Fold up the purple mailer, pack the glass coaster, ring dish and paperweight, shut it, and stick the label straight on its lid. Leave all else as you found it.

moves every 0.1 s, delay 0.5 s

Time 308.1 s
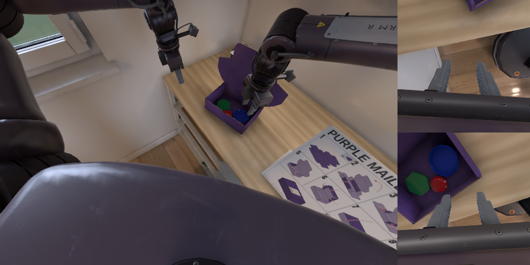C562 R551612341501600507532506406040e597519284 L483601371513599504528500404040e418518319

R507494499501484498500
R504497499500492499500
hold
R500499499500500500500
hold
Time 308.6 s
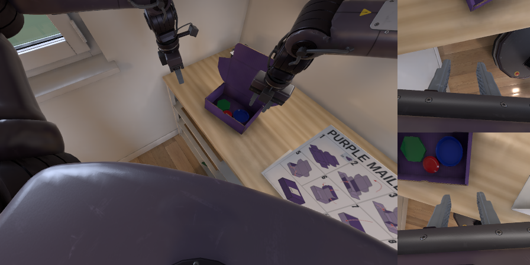C562 R557604337500599511586506449040e603510275 L483601371513599504528500404040e418518319

hold
hold
hold
hold
hold
B501503497
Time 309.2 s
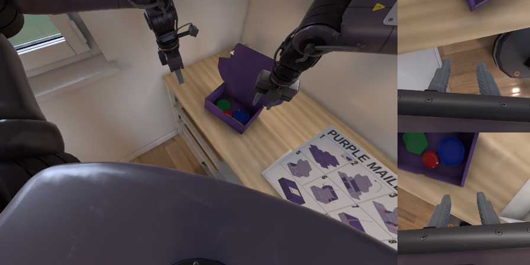C562 R559602337500599511593504462040e603509273 L483601371513599504528500404040e418518319

B503510487
L500499499 B507520473
B510530459
B513539448
B516546439
B519550433
B520552429
B520552429
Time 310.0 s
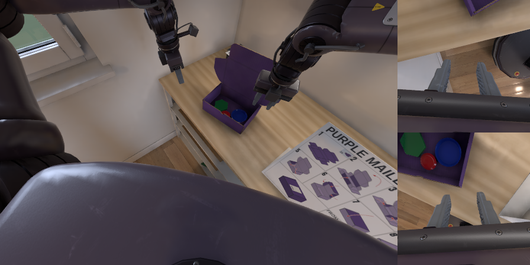C562 R559602337500599511593505462040e603509275 L483600371513599505528501404040e417518318

B519550432
B517546438
B514540446
B511532456
B508523469
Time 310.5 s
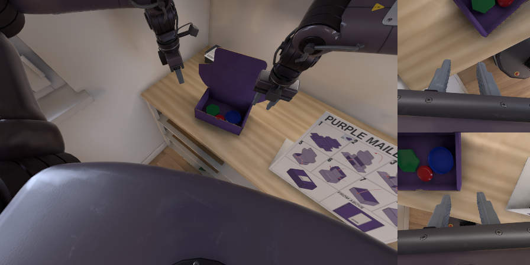C562 R559602337500599511593504462040e605509275 L483601371513599504528500404040e419518316

B504513483
hold
hold
hold
hold
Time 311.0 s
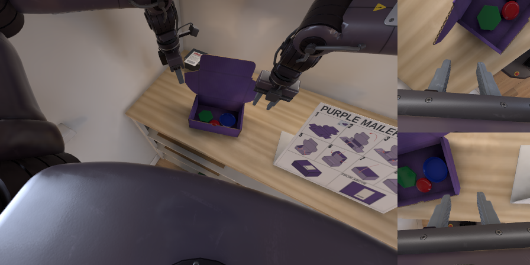C562 R559602337500599511593504462040e605509273 L484601371513599504528500404040e419518317

hold
hold
hold
hold
hold
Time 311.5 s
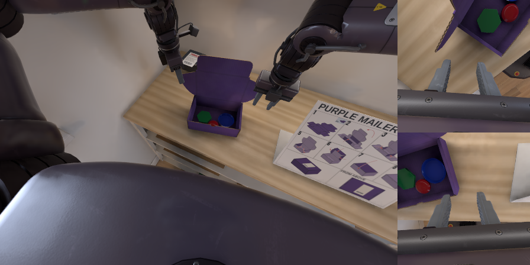C562 R559602337500599511593504462040e603509273 L483600371513599505528501404040e418518320

hold
R506496498501490499500 L501494505503506500500
R512492499502479498500 L502489512505513500500
R515489501502470497500 L502487520507518501500
R517488504502463496500 L502488525509521502500
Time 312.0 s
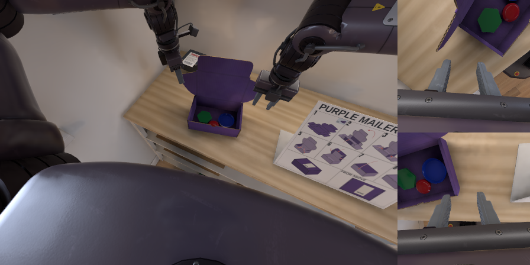C562 R559602337500599511593504462040e603509273 L483601371513599504528500404040e418518319

R517489511503461496500 L509497519508521502500
R515491518503461496500e499500501 L515507509507518502500
R509495524503461495500e493503510 L513509503505514502500
R504500528503461495500e490507517 L508505499504510501500
R498503532504461495500e485507521 L502501498502505500500
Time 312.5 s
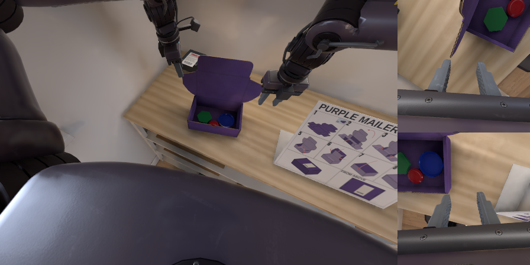C562 R564599338499599513600501498040e605507270 L484596378514599510507509401040e420516319

R493504533504461495500e482508523
R492505529504465495500e483510522 L499499499
R493504524504470496500e485509518
R496503516503477496500e489508514
R498502509502484497500e494509510
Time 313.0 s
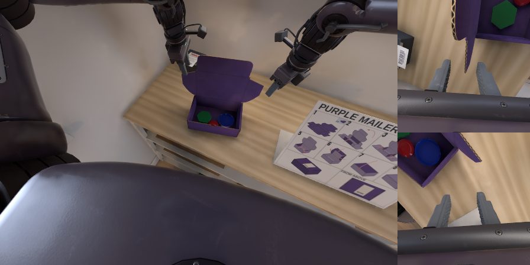C562 R569596350496598517574492567040e603507271 L489599382514598516479519404040e425515321

R499501504502492499500e497507506
Re498504504
hold
hold
R498511499495500501500 L497512498495499502500
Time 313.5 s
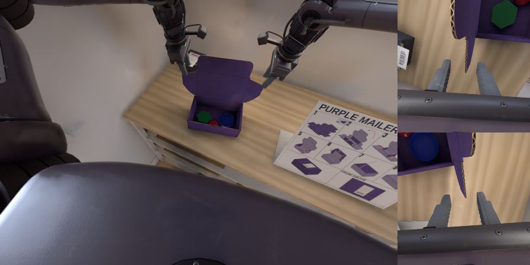C562 R566599364494598520525483595040e596511280 L489599382515598516479519404040e425515321

R497522500489499502460 L495522498490499503460
R498522501487499502500 L497523500487500503500
R498515501488500502500 L499516500488500503500
R499507498493500502500e484516514 L500507498493500501500
R500502496e495512507 L500501496
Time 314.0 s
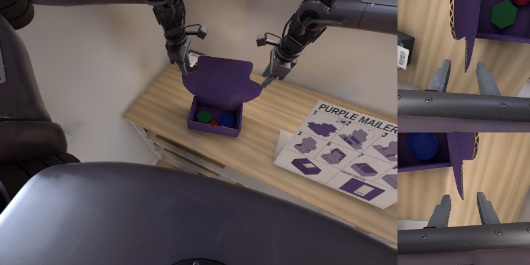C562 R566600365493598520521482596040e596512281 L489600382514598515479518404040e425515321

Re497507504
hold
hold
hold
hold
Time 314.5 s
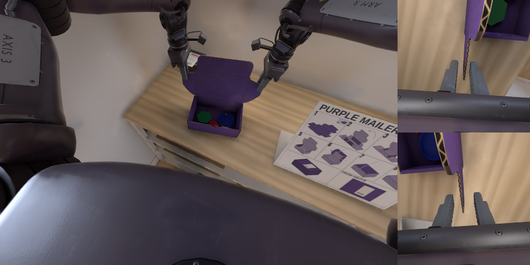C562 R565609365489599501521502598024e585519290 L488609382510599496479499402010e436520324

hold
L500499498
hold
R500500496501503500500 L500499497501498500500
R499500493502506499500 L500499494503494500500
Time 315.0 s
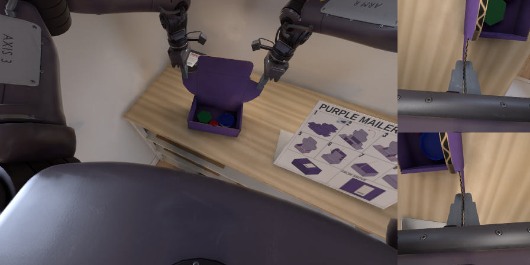C562 R565608365489599501521502598002e586520291 L488609382510599496479499402002e436520325

R498500490504511499500 L499499490504488499500
R497500487504518500500 L499499487504482499500
R495501485504525501500 L500500484504476498500
R493501483504531501500 L501501482504469497500
R490501484504536502500 L503501481502464497500e487505497
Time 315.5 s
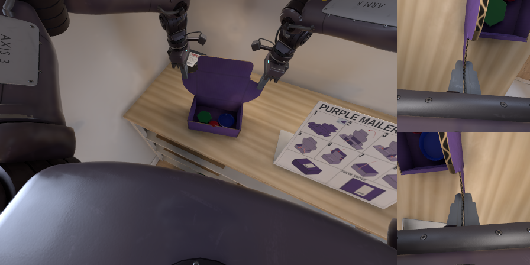C562 R565608365490599502524500597002e587520290 L488609381510599498481500402002e435520325

R488501486502539503500 L506501482500461497500e496504500
R486501489501540504500 L509500484499460497500e502506503
R485501491500540504500 L511501486499460497500e508506505
R484501494500540504500e490505509 L513500488499459496500e513504506
R483500496501540504500e484498511 L515500489499459496500e518499507
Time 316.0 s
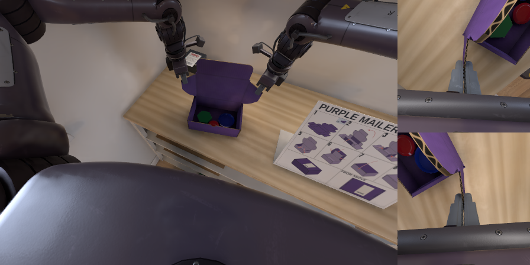C562 R562609358494599515564492577002e599521284 L488609374512599511527508404002e422522322

R484500498501537503500e485503511 L514500491500463496500e520495506
R486501499502532503500 L513500493500469497500e517499505
R490504495505522502500 L508503492504479497500e506508504
R494508488510509500500 L502508486509491496500
R496512482512501499500 L497512482512499496500
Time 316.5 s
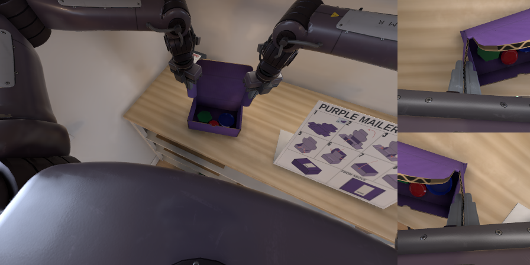C562 R554609354501598519599497510002e600524284 L493610367507598518587503451002e422524323

R497516480513498498500 L495515481513501497500
R498519481513497497500 L495518482513503498500
R499521483513496496500 L495521484513504498500
R499523484513497496500 L496523485514503498500
R499526486514498496500 L497525487515502498500
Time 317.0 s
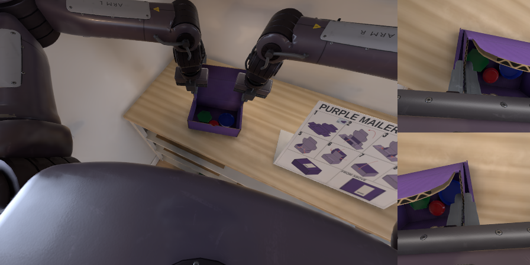C562 R548612351508595530595502469002e598526286 L497612362506595531599498489002e425525324

R499527489515499497500 L498526489515501497500
R499526491515500497500 L498526491514501497500e508518506
R499520494510500498500 L499520494510501498500e507513505
R500511497503499499500 L499510497
hold
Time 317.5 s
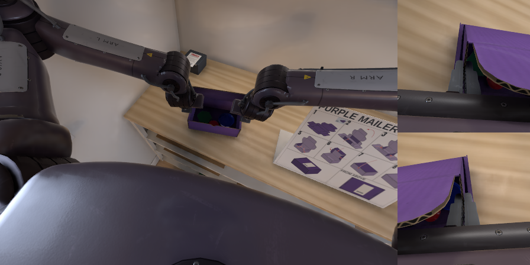C562 R547621343512581557597503475002e603531285 L495621354512581558599497484002e420531325

hold
R500502498498500500514 L500501498499500501514
hold
L500501499
hold
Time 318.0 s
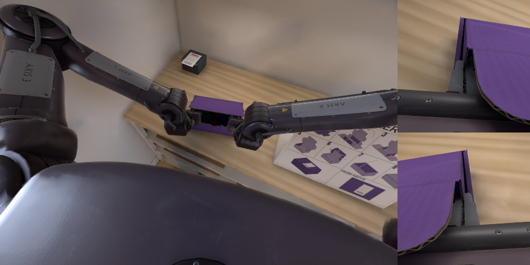C562 R547630340515567573597504476002e601540288 L494630351516567572598495482002e423539327

hold
hold
R500498498 L500499496499500500500
R499495491495499500500 L499496490495501502500
R497492483490499501500 L497492483490501504500
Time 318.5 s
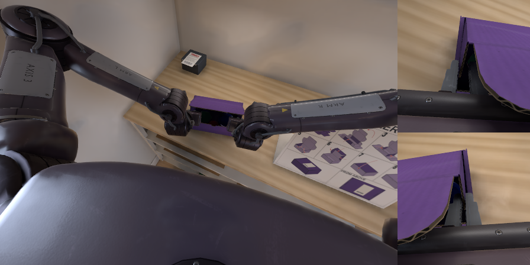C562 R546630340515568572597504476013e601540288 L494631351516568572598496482016e424539327

R496491480488499501500 L496490480489501504500
R498492480488499500500 L494491480489501504500
R504491481492499500500e506489494 L486489481493500503500
R510490482 L476488485497500501500
R513487481497500501500 L468490501494501499500e447492470
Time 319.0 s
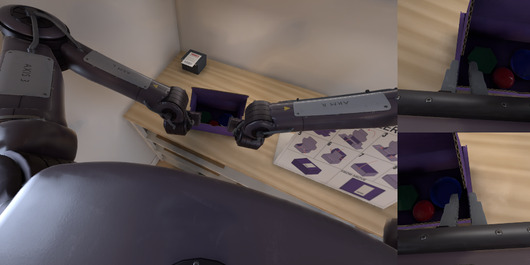C562 R546629337514572568597503477016e601539287 L494630348515572568598497481016e423539326

R514483479494500501500 L464492517489501498500e434496455
R509476483491500501500 L469495533485502497500
R503469489489500502484e505470484 L477500546482503496500
R498466497488500502500e495459488 L490504554480504495500
R494466502488500502500e490463492 L503506555479504495500
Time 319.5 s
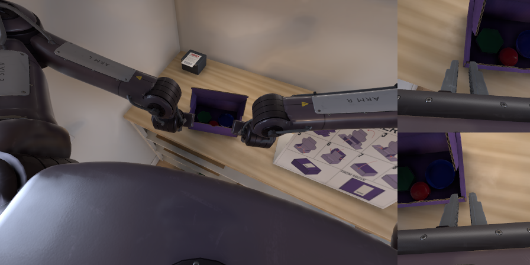C562 R548625327512581557598501478016e604534283 L485624339512582556598499480016e416535323

R491469505488500503500e488470495 L511505550480503496500
R489473506489500503500e484474499 L512503544483503496500
R488475506490499502500e483479502 L512503539485502496540
R486477507490499502500e481483505 L518505532488502497540
R485480509490500502500e478483506 L526507525490501498540
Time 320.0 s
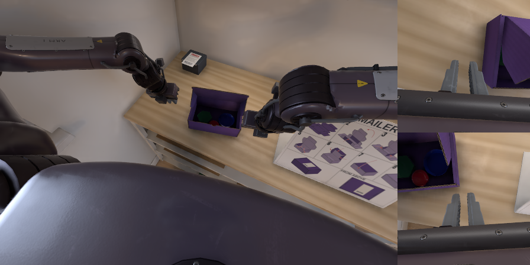C562 R551609321509591541598500478004e610520274 L474624363520594526596485478016e397534310

R485481511491500502500e476486509 L532509519491501498540
R483479514490500502500e472487511 L543510506495501498540
R480478516489500502500e465485512 L553512494499500500540
R477478519490499502500e461489514 L555513488501499501540
R478483521492499502500e462497516 L553512486501499500540
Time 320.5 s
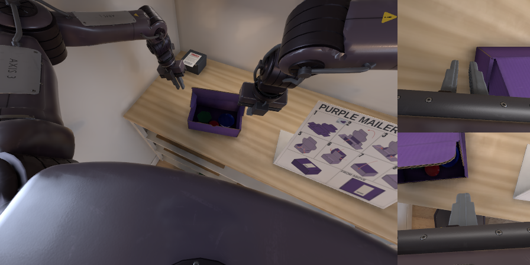C562 R544595325505598521598500479000e602506273 L482628385527596495594472480016e422535325

R482492522 L546514485501500500540
R487499522 L537515485501500500532
R492502517 L523514486
R495503510 L509513488
R497501504 L502507492
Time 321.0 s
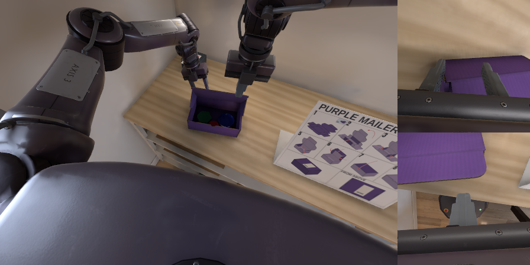C562 R532584335501600502598500479000e584498278 L508634386529595488593469481061e448542331

hold
hold
hold
R500511494505501499500 L500499497
R499521490509501499500 L500499495
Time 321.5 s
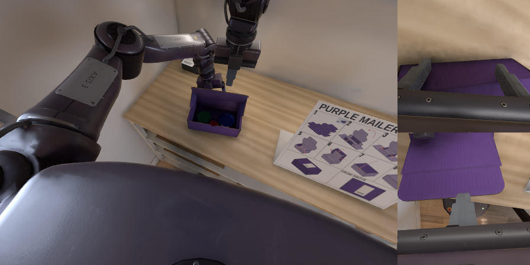C562 R527583345500600500598500479000e572500284 L522642379529595489593470481100e457547330

R499518491511500499500 L499499494
R499513493512500498500 L499500495
R498515489513500497500 L500500497
R497520484514500497500 L500500497
R497526483516500496500 L500501497499500500500
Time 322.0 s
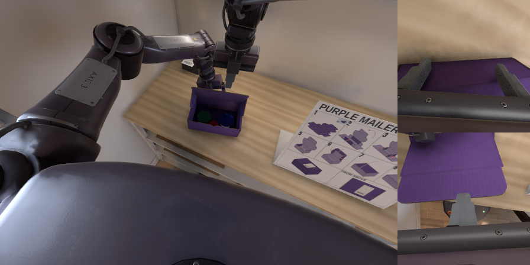C562 R526587343501600505598500479000e573500284 L522642378529595489593470481100e457548330

R497529484517500496500e493503506
R498531488516500497500e486505509
R499531492516500497500
R500530497514500496500
R500528500512500497500
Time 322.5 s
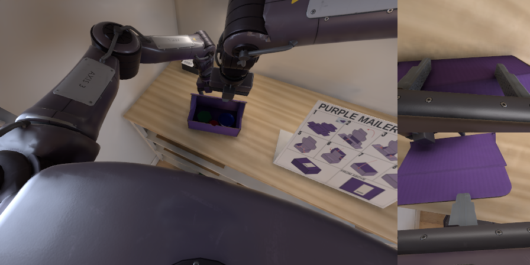C562 R525596337506595529598500479000e581502283 L522642379529595490593469481100e456548331

R500526502510500498500
R501525503506500499500
R501523504493500501500
R502520504480500504500
R502517504473500506500e526511500
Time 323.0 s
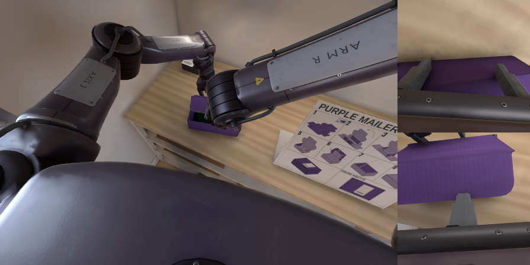C562 R524611331512583555598500479000e572505288 L522643378529595489593469481100e456548331

R502516504471500506500
R502514504472500506500
R502513504475500506500
R500515501482500504500
R499517496490500502500
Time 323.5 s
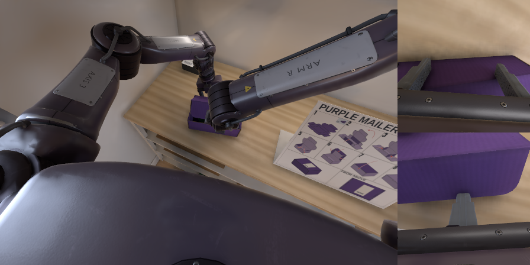C562 R524624333509589544598500479000e572513293 L522643378529595489593469481100e456548331

R499515496496499501500
R501511498
R501506499
R501503499
hold
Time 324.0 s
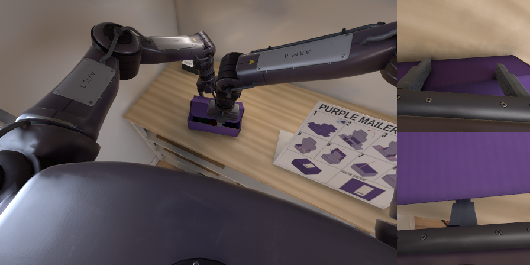C562 R524633334501600502598500479000e575521295 L522643377529595489593469481100e456548330

hold
L498484500499500501460
L496466503500500502500
L492452501500500502500
L488446494500499502500e485465498
L481451478500499503500
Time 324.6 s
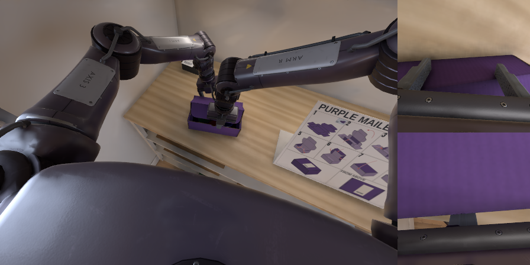C562 R524636334500600501598500479000e575525296 L522643378529595489593469481100e456548331

L477464464
L483485468500500501500
L492503478
L498511485
L500511488
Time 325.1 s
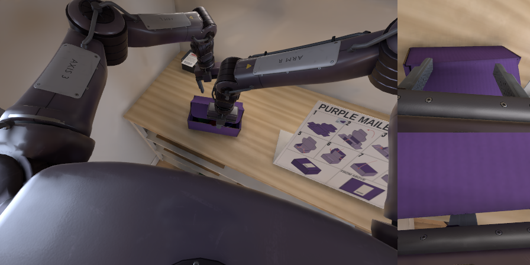C562 R524636334500600501598500479000e575525296 L519624378527596490594472481088e451535331

L499510490
L498510491
L498511492
L498515490
L499516492
